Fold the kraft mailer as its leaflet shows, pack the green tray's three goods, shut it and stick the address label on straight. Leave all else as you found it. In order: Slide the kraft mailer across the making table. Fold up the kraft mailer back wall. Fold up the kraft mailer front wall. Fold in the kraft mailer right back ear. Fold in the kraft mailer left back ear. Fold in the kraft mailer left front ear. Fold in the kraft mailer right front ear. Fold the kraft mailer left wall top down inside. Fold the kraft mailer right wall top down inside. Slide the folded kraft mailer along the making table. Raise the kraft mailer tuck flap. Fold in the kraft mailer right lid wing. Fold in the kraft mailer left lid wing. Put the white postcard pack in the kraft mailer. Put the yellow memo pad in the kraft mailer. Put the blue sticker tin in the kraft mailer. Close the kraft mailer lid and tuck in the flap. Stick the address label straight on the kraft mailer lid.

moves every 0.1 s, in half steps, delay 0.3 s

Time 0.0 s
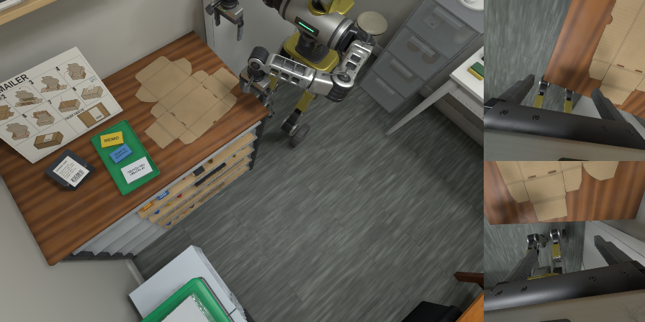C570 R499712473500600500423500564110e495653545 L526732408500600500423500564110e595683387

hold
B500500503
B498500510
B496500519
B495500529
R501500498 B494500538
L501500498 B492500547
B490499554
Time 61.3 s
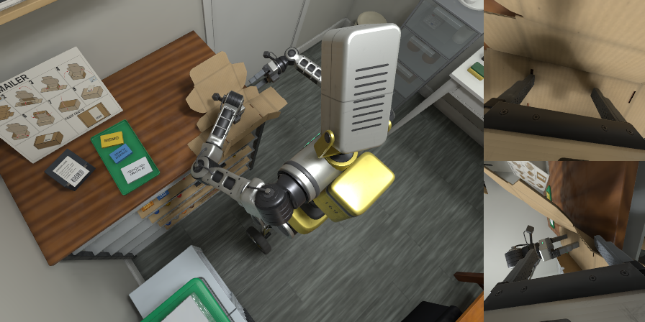C570 R526742427421531447515593532110e623726408 L501764393490599511577500564110e483715318

R473492469496500505500e494506495
R467498474495500509500
R462508480491500513500
R462516489490500515500
R464524499490500512500
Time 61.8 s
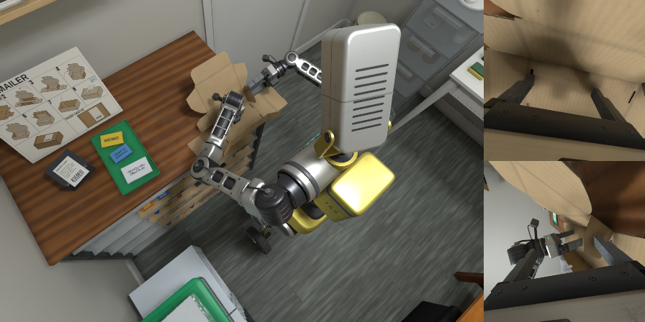C570 R522738418421529447514594530110e626727407 L501764393490599511577500564110e483715318

R468526507492500509500
R478518507
R495504503500500500500
R523486498505500491500
R547472501510500485500
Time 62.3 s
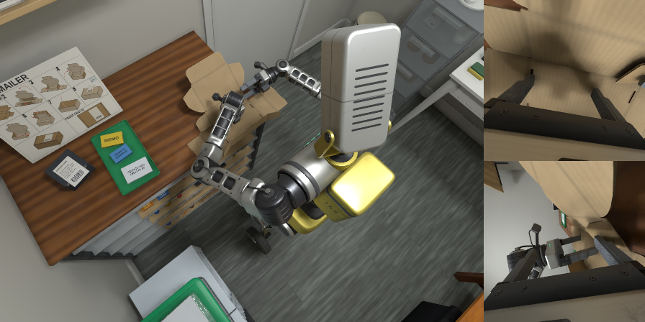C570 R513742415418516445504597523110e616731403 L501764393490599511577500564110e483715318

R555480518511500483500
R554492535510500485500 L498514493
R550492537 L498486490
R547486525503500497500 L496450486496500502500
R544478506506500492500 L493422489504500498500
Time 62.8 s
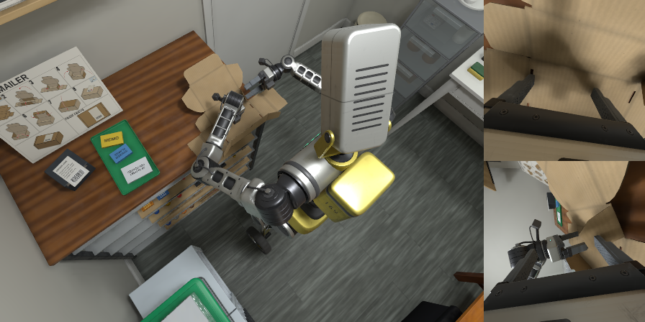C570 R520738417420526446512595529110e624729406 L501764393490599511577500564110e483715318

R540476490513502482480 L489418485509500492500
R526478472522504471500 L477428478521498481500
R512484458528506464500 L462438470532498472500
R495492454530506462500 L447456460537498469500e458504383
R478502458530506462500 L440472457539498467500
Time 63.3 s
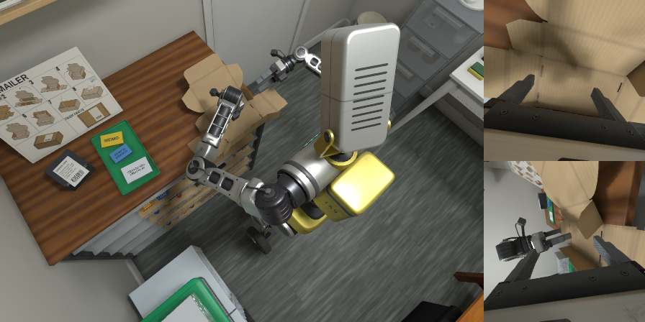C570 R533734421423538450522591536092e635723409 L500750390493599513577497564110e479711316

R466512469532506462500 L435484455537498466500
R457520479532506462500 L431488454539498467500
R458526485531508461500 L431488454539496467500
R459532486531508461500 L430490459539496467500
R465538489532508462500 L430502480539498467500
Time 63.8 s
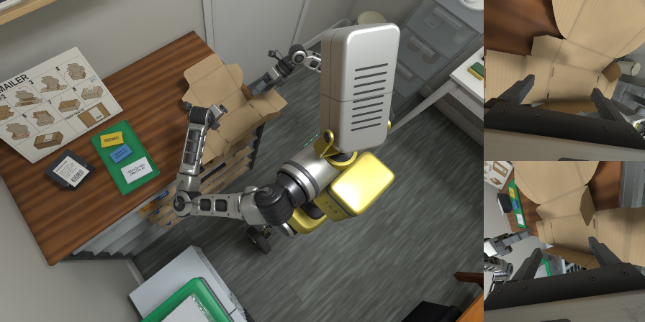C570 R529734410443578473555561558090e626714418 L484738378522585548567451556110e470712279

R471542491532506462500 L435518505537498469500
R480548493531506461500 L458532537537498469500
R488552495528506464500 L479538558537496469500
R494552498518504479500 L494534556531498473500
R497552497 L499524541523498483500
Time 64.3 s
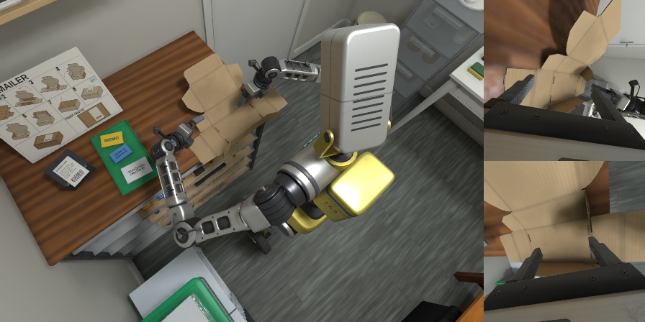C570 R520742407471596499573522565090e604711419 L467738372541556572547419536110e474716268

R500554497 L502512523
R500552497 L502504507503500497500
R498544499 L502500501
R498536499e503506497
R500528500
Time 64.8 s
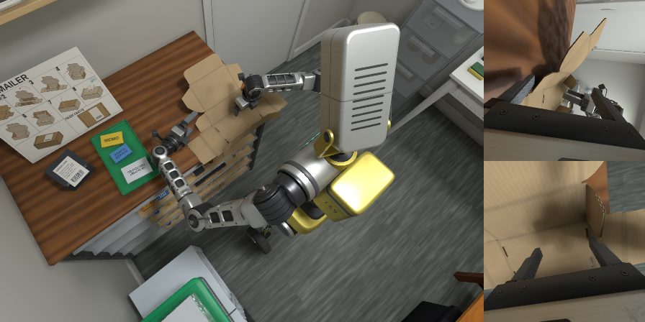C570 R518756406489598513577500564090e594714415 L464745384548527583528405515110e481726281

R502520501
R502520501500500500500
hold
hold
hold
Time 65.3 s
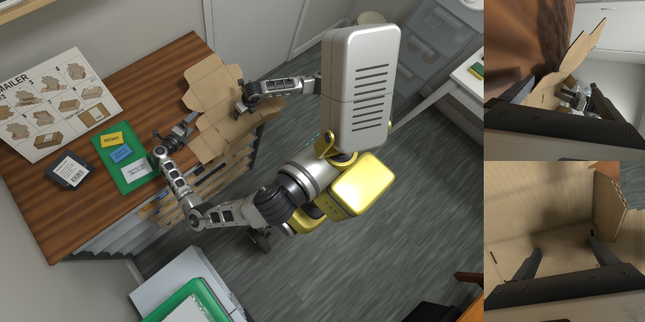C570 R518764406488598514577500564090e595715413 L464745384548527583528405515110e481726281

hold
L497502503
hold
L497502503
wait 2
L516506519499514502500
L533512536497528503500
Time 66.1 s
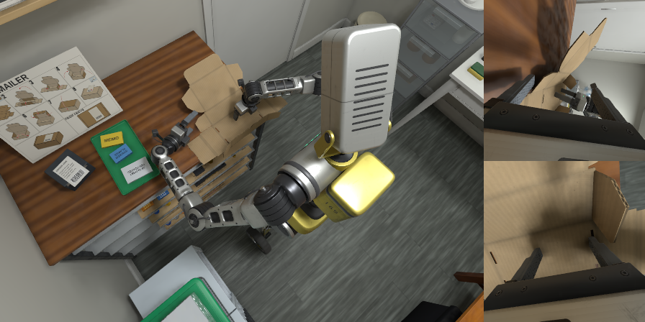C570 R518764406488598514577500564090e595715414 L464745384548527583528405515110e481726281

L539516544495532503500
L537512537495530503500
L529498512497518503500
L521484484500506500500
L521478473
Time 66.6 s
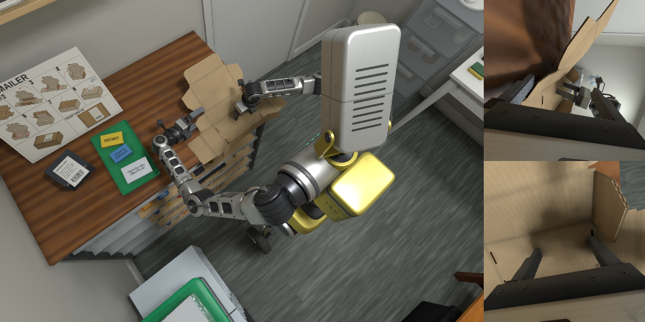C570 R518764406488598514577500564090e595715414 L471748391563530572532406511110e480724292

L523474480
L526474491
L530472502
L532476512
L534482519
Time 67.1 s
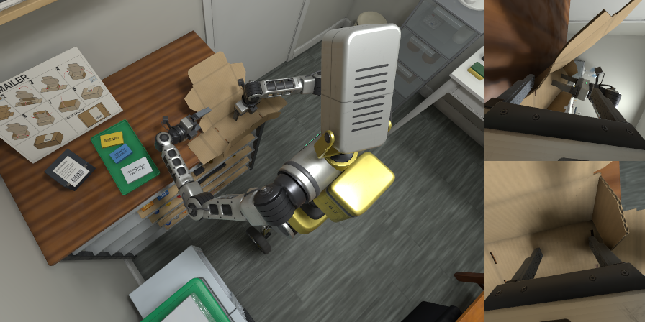C570 R518764406488598514577500564090e595715414 L478742387566531569534406510110e480724290

L535492524504500495500
L532500527506500492500
L527510531509500489500
L520520535512500486500
L511530533510500488500
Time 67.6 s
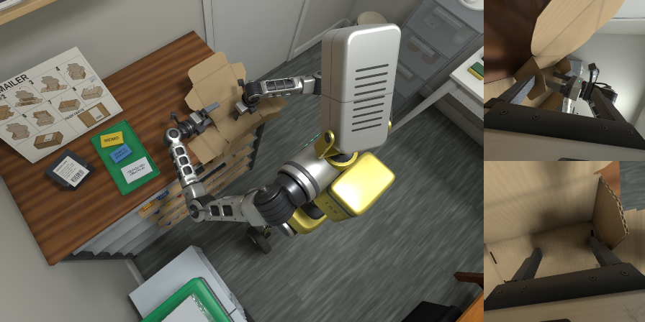C570 R518764406488598514577500564090e595715414 L487737391566528569532406508110e482726288

L502532528508500491500
L497520519505500494500
L498506506501500498500
L494482482494500508500e479488472
L486468461485500514500
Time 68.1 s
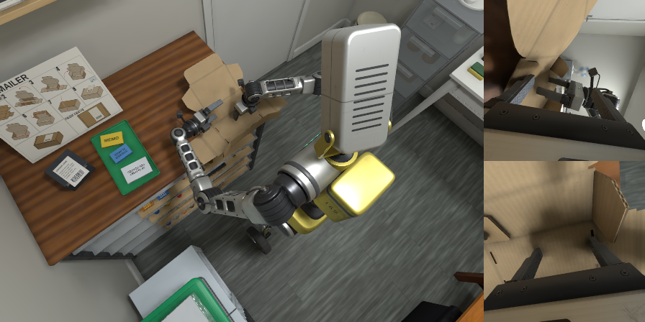C570 R518764406488598514577500564090e595715414 L490743399569516571523403499110e488730297

L469474453485500514500
L455492454487500512500
L454492458
L464484459496500502500
L474482457490492502500
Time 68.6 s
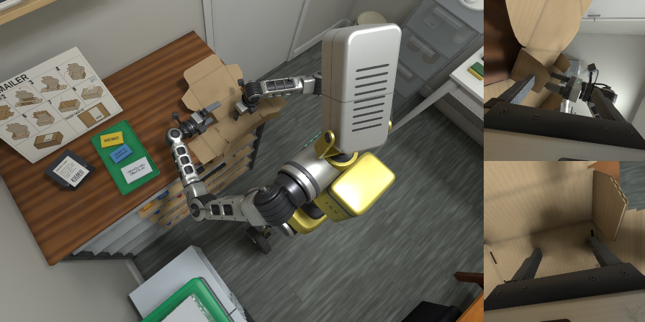C570 R518764406488598514577500564090e595715413 L486738390566528569532405508110e482727289

L478482455479480506500
L488486453468470510500
L500486450464464511460
L512488449461460512460
L517492452460460510460
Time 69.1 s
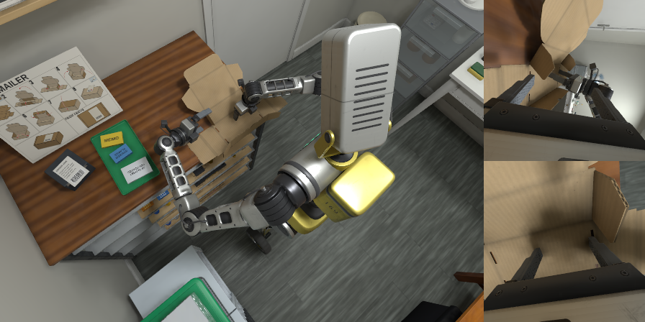C570 R518764406488598514577500564090e595715413 L478734378557540571535409524110e477722277

L523494454460460510472
L529498457458460512500
L535502459458460512500
L537504463460460510500
L540508468460458510500
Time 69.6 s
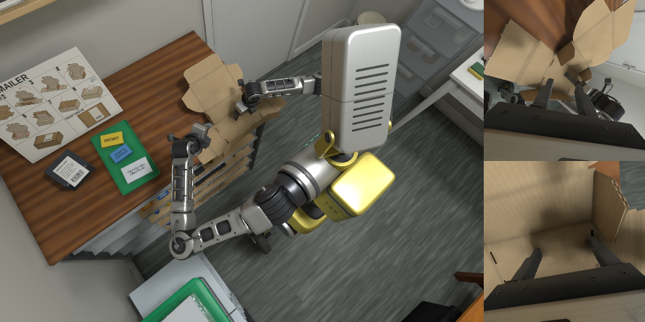C570 R518764406488598514577500564090e595715413 L482731364524571566528430566042e472708258

L542512473458458512500
L542518475458458512500
L539526478458458512500e494508608
L530538483458460512500e491486600
L519546490460462510500e494478590
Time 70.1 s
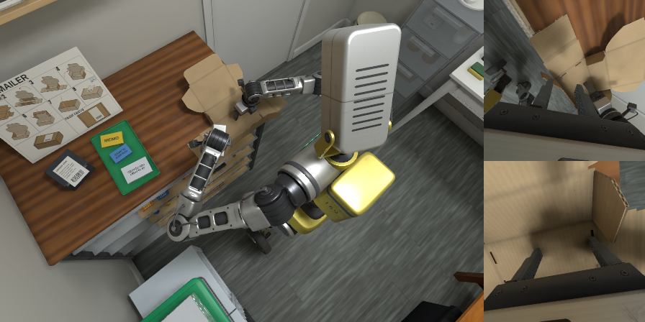C570 R518764406488598514577500564090e595715413 L494733355494593537503463593042e469708270

L510542495467468508500e500480571
L503530500476476506500e503484549
L499516502487488502500e502492525
hold
L499502502500500500500
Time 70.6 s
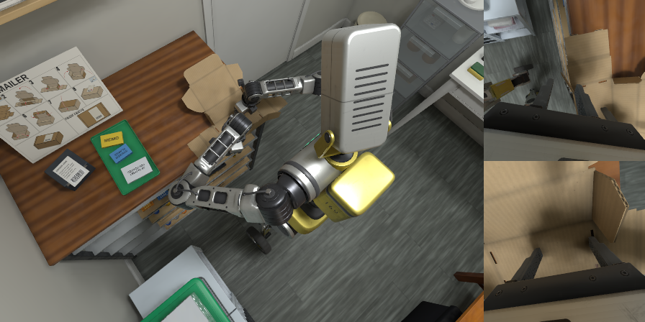C570 R518764406488598514577500564090e594715414 L500742351477597499472494596042e468706295

hold
L499506502
L496530505498500499500e495492496
L494556508e491484495
L492558509e491486495
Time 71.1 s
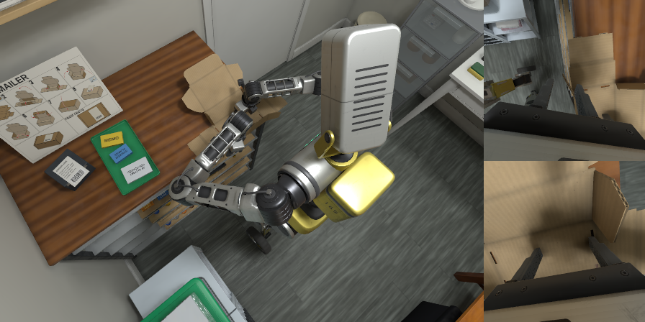C570 R518764406488598514577500564090e595715414 L500744351476597496469497595042e468705298

L491548508498500499480e497496497
L483528514
L477510520501500498467
L478500523
L484504513496502499500
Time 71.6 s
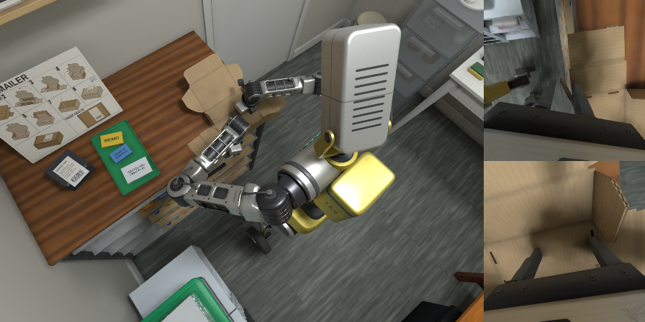C570 R518764406488598514577500564090e595715413 L498756353477597494469499595023e467703298

L482504511
R505514504 L484504513
R512482505 L487502512
R517444504498504499500
R519414506502524501500 L499502502
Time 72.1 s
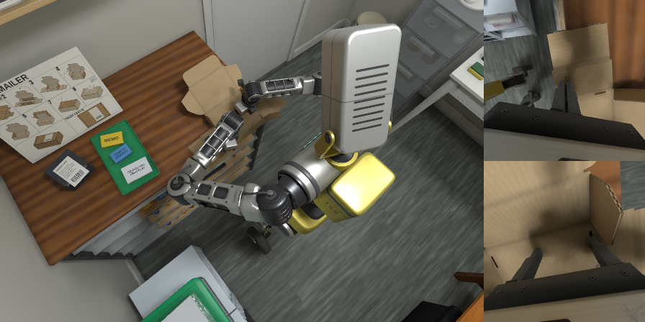C570 R518764405488598514577500564089e594715413 L494756358479598495469498595002e467703299

R523410501502544501460e494466519
R535420499502554501460e501452530
R554430496503558500464e514444536
R570450489503558500500e528446535
R582468484503558500500e538448532
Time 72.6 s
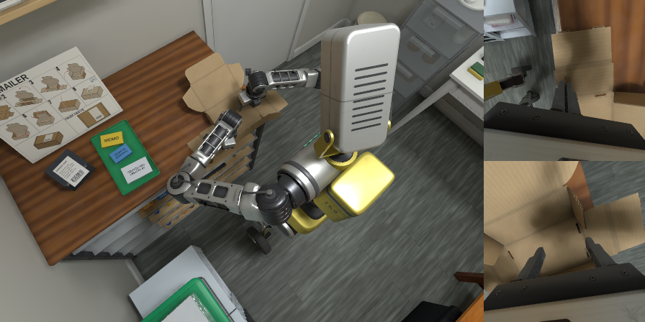C570 R523746406491598517589500545063e595711417 L492756359478598495469498595002e467702300

R588482480502558501500e546452529
R588490480500556500500e547452525 L500502500
R585510480501556498500e546456520
R574528484501556498500e536466513
R547540491501546498500e525494505
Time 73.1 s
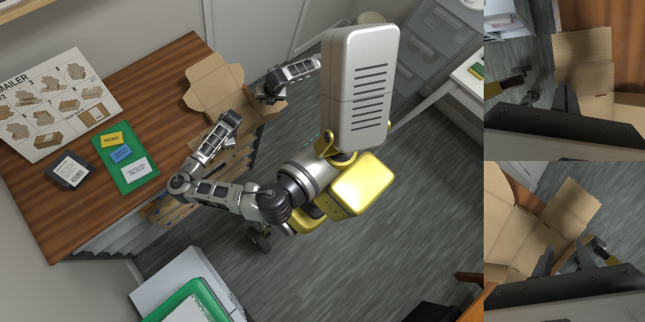C570 R543736402500598522600501493042e603697426 L492756359478598495469498595002e467703300

R518542497500534500500e510514498
R503528500500518500500e500512497
hold
hold
hold
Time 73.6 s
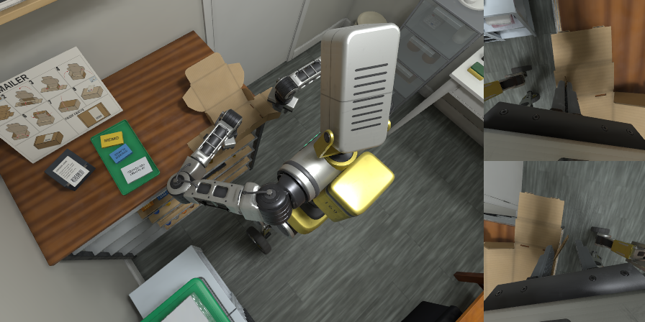C570 R556744400510597521588501453042e611692428 L493756359478598495469498595002e468703300

hold
hold
hold
R501500498
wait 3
R499528502
R496556502500502500500
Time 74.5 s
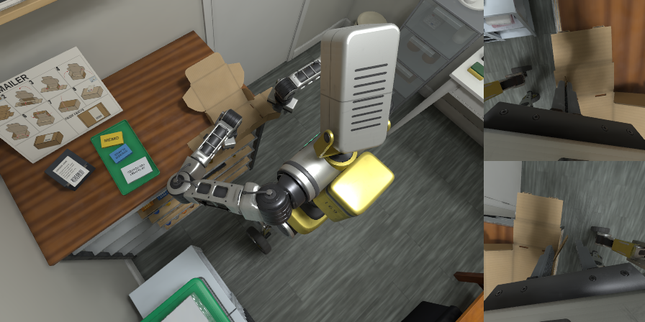C570 R556744399510597521588501453042e611692428 L493756359478598495469498595002e467703300

R497560500
R497548503502502501480
R493528515
R488510524500500500470
R481500526
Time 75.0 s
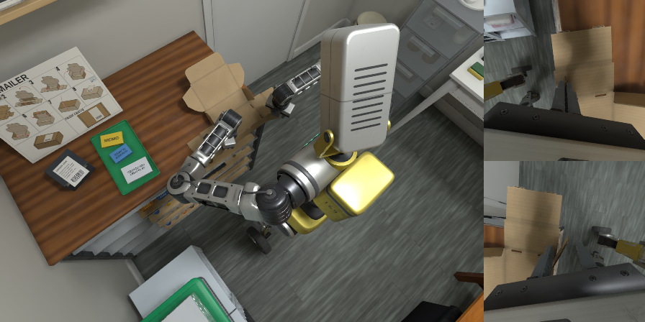C570 R556754400510597521588501452042e611696427 L493756359478598495469498595002e467703300

R484500525
R484500518
R487500512
R491500508
R492502506500494500500 L499500502499506502500
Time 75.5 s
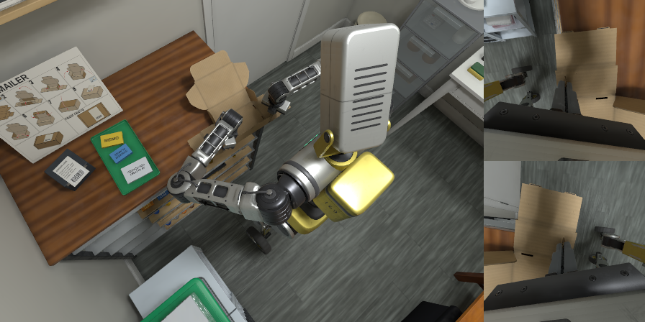C570 R552756406510597521588502452002e610697427 L493756359478597495469498595002e468703300

R484502507500466500500e495488503 L498500514499534502500
R472502508501438498500e492478506 L497500529500564503500
R466502506501424498500 L499500536500578503500
R466502500500420500500 L504500535500580503500
R465502494500420500500 L510500532500580503500e494476508
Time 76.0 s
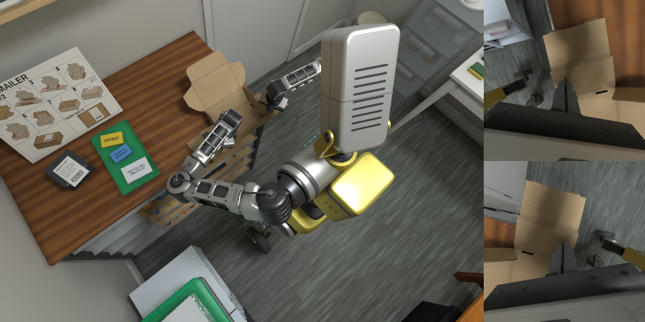C570 R549756408506597523594501467002e610696427 L492756361478597498486499599002e467702300

R467504490500420500500 L514500530500580503500
R469504484498420499500 L518500528500578503500
R472504481498420499500 L520500525500578503500
R474504475498420499500e495482503 L524500521500578503500
R479504472500420497500 L527500518500578503500
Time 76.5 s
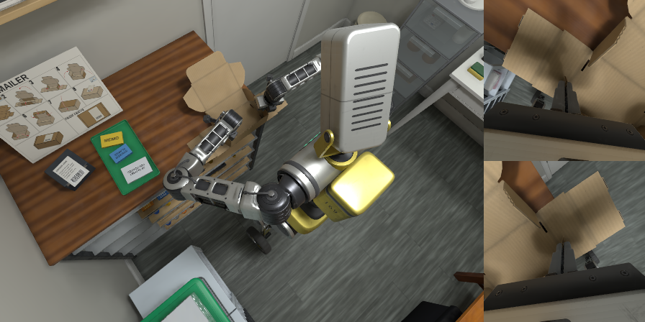C570 R540756407490597523592501539002e608691428 L494756370481597514557499582002e466696301

R482504469500420497500 L528500513502578501500
R486504467500422497500 L532500509502578501500
R492504467500422497500 L531500503500578500500e496482502
R496504465500420497500 L533500499500580500500
R500504466500420497500 L531500495500580500500
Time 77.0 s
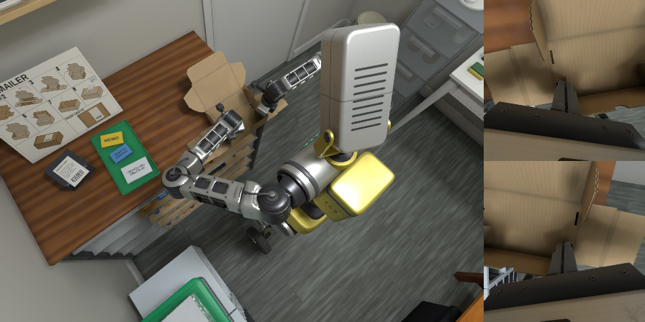C570 R533756400477597510534499594002e607687429 L502756374496597523599501515002e465693302

R503504469500426497500 L529500491500574500500
R504504480500454497500 L516500493500546500500
hold
L504498498
hold
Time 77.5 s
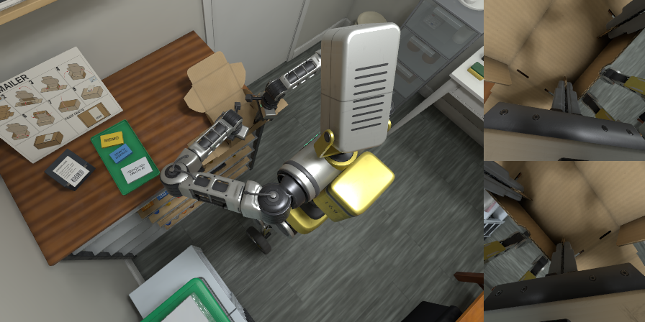C570 R533756393477597496475498597002e607685429 L509756373509597521590501457002e464690303

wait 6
L504498501503508500500
hold
hold
hold
hold
hold
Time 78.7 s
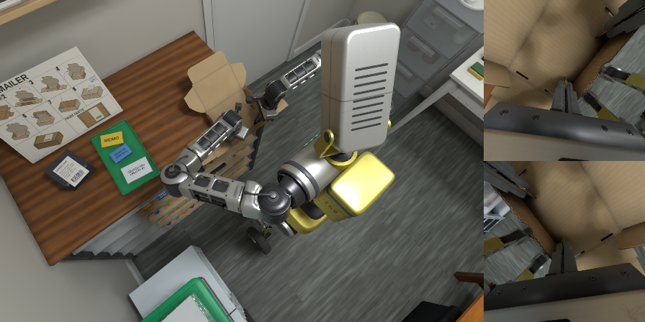C570 R533756392477597495472498596002e607685429 L509756373509597521590501456002e464690303

hold
R500502503500500500500 L502498501501502498500
R498502514500530500500e502498501 L490498505501474498500
R497504529498562499500e500502500 L478498507503440497500
R499504536500580500500e501512498 L468500507503420500500
R506504534499586502500e504514498 L463500503503416500500
R511502533499586502500 L464498499503416500500
R517504533497586500500 L464498493503418500500
R521504528497586500500 L469500487503418500500e501508496
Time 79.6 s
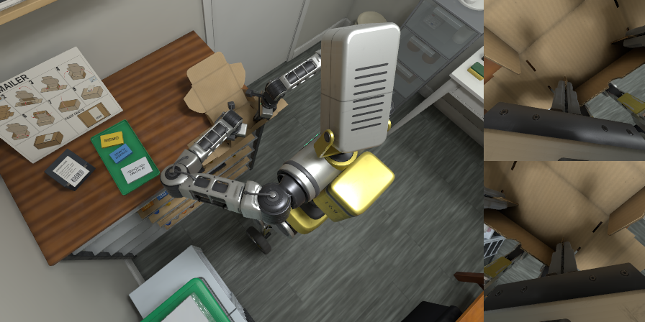C570 R532756397476597503509499600002e607686429 L505756374501597523600501492002e464692303

R523504525499580502528 L472500484503422500500
R517504514498550499500 L483500489503452500500
R506504505498520499500 L494500498500482500500
R500500500
hold
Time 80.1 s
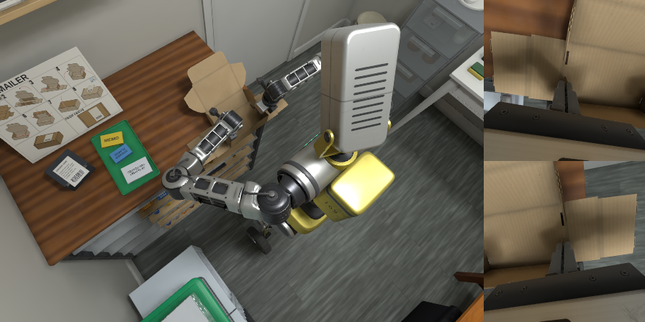C570 R537756405484597519576500565011e608690428 L497756372485597519578500563002e465695301

L500502500
R500492500500500500510
R499456502498500499500
R494422508493498496500e502456510
R477422530481492489500
